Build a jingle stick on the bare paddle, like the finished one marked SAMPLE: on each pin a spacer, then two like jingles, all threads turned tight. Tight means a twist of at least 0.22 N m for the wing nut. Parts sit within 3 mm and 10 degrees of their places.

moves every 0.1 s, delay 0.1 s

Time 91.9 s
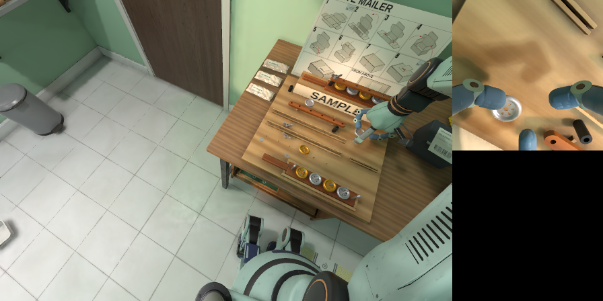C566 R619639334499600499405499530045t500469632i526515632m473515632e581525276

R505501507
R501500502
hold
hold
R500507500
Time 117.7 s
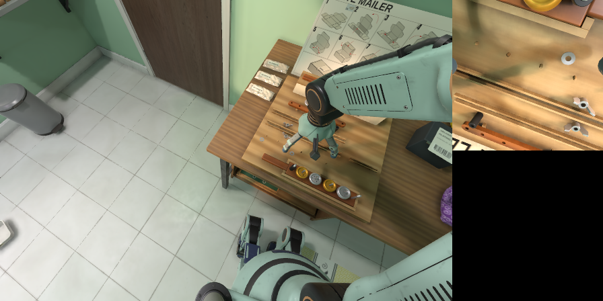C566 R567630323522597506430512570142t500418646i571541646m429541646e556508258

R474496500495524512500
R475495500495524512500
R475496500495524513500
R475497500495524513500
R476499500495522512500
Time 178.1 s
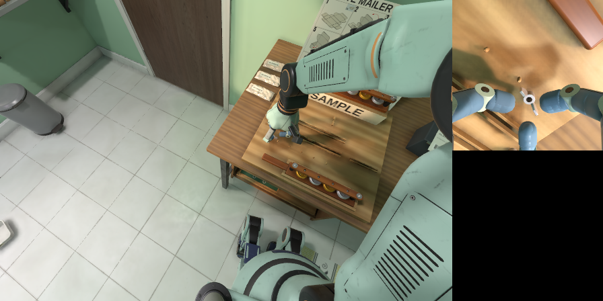C566 R543639334500600500402500521027t500478633i519510633m481511633e552516273

hold
hold
R500503500
R500505500
R500507500
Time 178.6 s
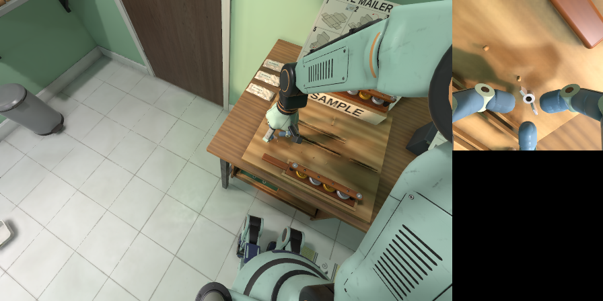C566 R543640334500600500402500521027t500478633i519510633m481511633e552516273

R500509500
R500509500
R500508500t500507500i495497500m505497500
R500506500
R500504500i495497500m505497500
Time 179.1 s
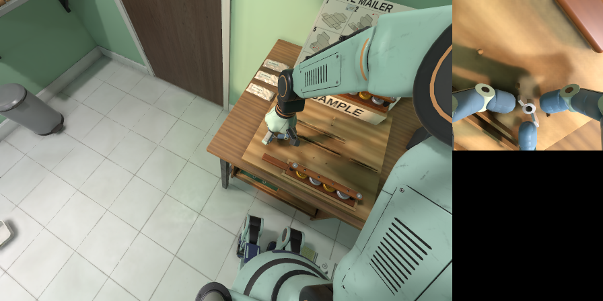C566 R543644334500600500402500521025t500480633i518510633m482510633e552518276

R500502500t500504499i495497499m505497499
Rt500504500i495497500m505497500
Rt500504500i499500500m505497500
Rt500499500m505497500
Rt500498499m506497499
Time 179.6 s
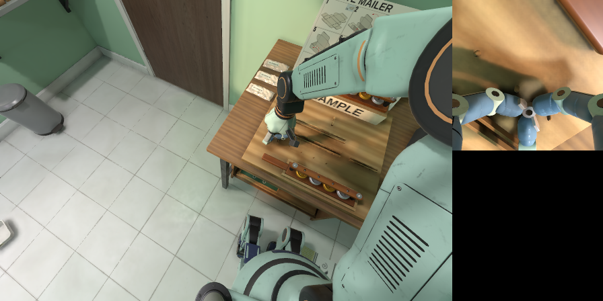C566 R543645334500600500402500521011t500487634i513507634m489506634e552518276

Rt500502499i498499499m502499499
Rt500505498i495497497m504498497
Rt500507497i492496495m506497495
Rt500506496i491495494m508496494
hold
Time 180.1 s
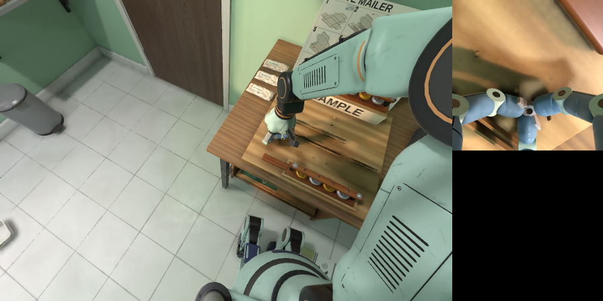C566 R543645334500600500402500521008t500488633i513508633m491505633e552518276

Rm507497495
R500499500
R500492499500499500500
R501484496500496500500
R503483490500487500500
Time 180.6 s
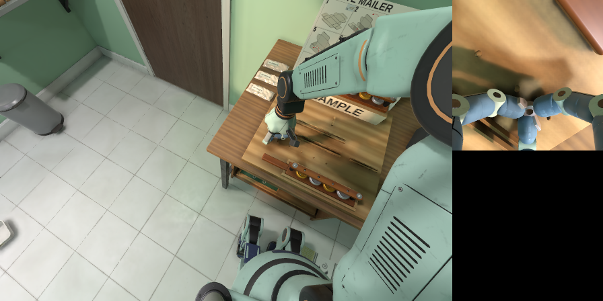C566 R543644334500600500402500521008t500489632i512508633m492505632e552518275

R504485484500477500500
R505489481500472500500
R506492480500472500500
R506493480500473500500
R506493479499472500500
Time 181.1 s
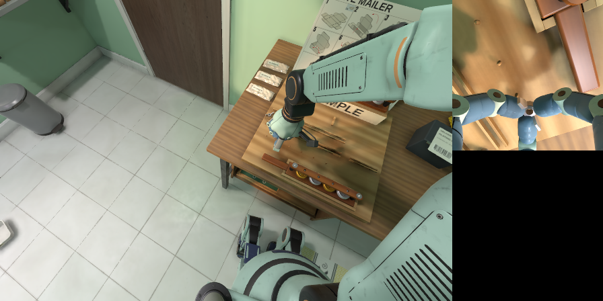C566 R546636324500600501403500475008t500489632i512508633m492505632e554510263

R506494479499472500500
R506494479499471500500
R506493479500471500500
R506493480500472500500
R506494480499473500500
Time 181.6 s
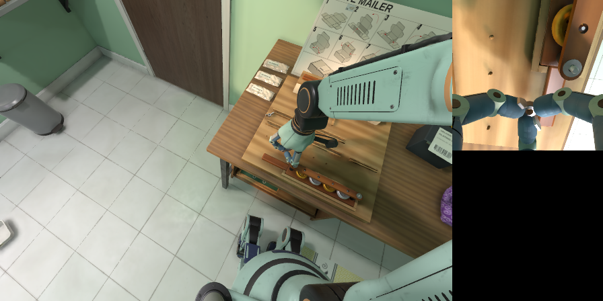C566 R549633314500600500427500432008t500489632i512508633m492505632e555506255

R506494479499472500500
R506494480500473500500
R505495482500476500500m507498496
R503497489499485500500
hold
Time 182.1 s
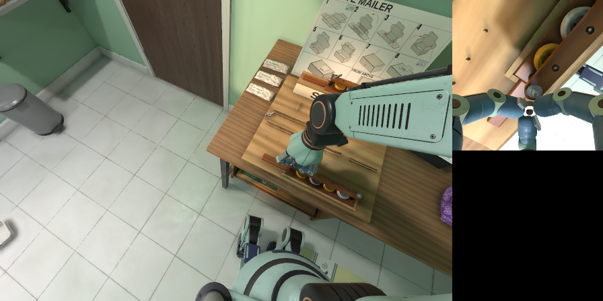C566 R552630303500600501468501405008t500489632i512508633m492505632e556503244

hold
hold
hold
R502501501
R504502502
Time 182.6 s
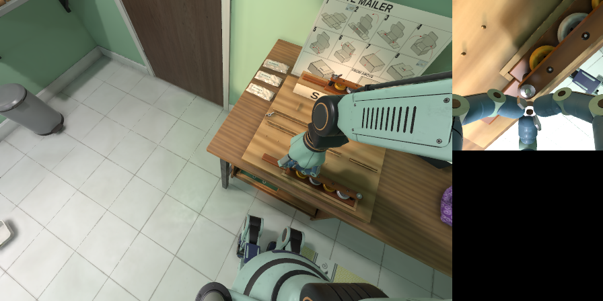C566 R552630302500600500473500404008t500489632i512508633m492505632e556503244

R504503502
R503504501
R501504501
R501505500
R500505500
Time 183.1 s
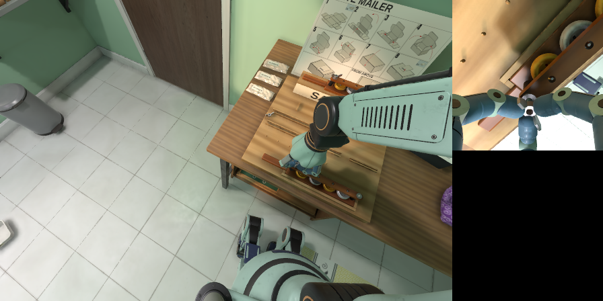C566 R554632303500600500473500404008t500489632i512508633m492505632e556503246

R500505500
R500503500
R500499500
hold
hold
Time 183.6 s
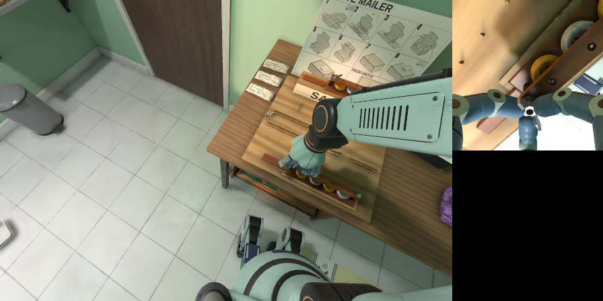C566 R554633303500600500473500404008t500489632i512508633m492505632e556504247

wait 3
R500500500500523499500t500505497i490495493
R501500501500545499500
R501500501500553500500
R501500501500553500500
R501500501500554500500
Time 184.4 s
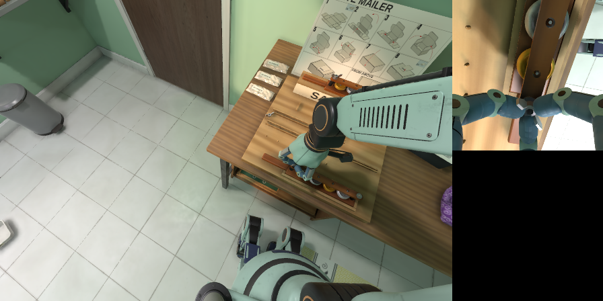C566 R554633303500600499421500439008t500489632i512508633m492506632e556504247

R501500501500553499500
R502500500500554499500
R502500500500553500500
R501500500500554500500
R501500499500554499500
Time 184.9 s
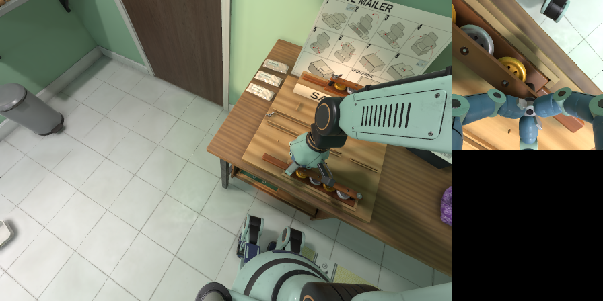C566 R555633303500600499411500546008t500489632i512508633m492506632e556504248

R501500499500553499500
R501500499500554500500
R501500499501553500500
R500500499500553499500
R500500498500553500500
